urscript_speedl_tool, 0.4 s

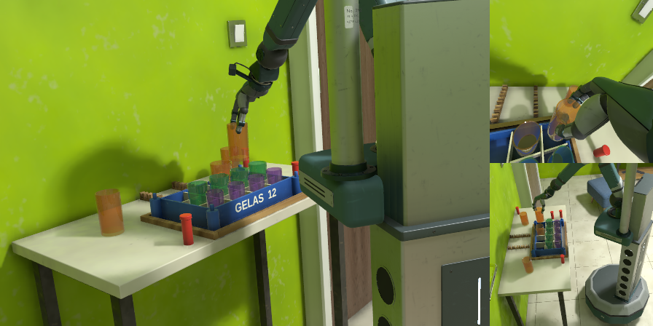R -40 220 1424, -34 94 -6, -18 0 98, 50, tips 15 14 124, 21 79 126, 4 79 126. Base. Camera 411, -2 22 98, 100 8 0

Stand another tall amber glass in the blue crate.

speedl(in_tool([-0.016, 0.007, 0.047, 0.01, -0.03, -0.04]), a=5)
rq_move(162)
set_thumb([0.000, 0.000, 0.000])
set_index([0.000, 0.000, 0.000])
set_middle([0.000, 0.000, 0.000])
set_base([0.000, 0.000, 0.000])
